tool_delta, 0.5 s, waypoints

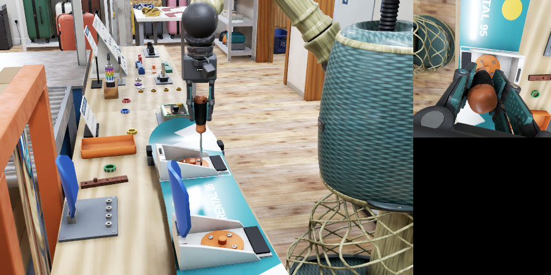R -14 385 1072, 1 100 0, -100 1 -1, 30. Base. Camera 600, 0 39 92, 100 0 0

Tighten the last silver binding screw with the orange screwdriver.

R500499493500499438491 B500500500
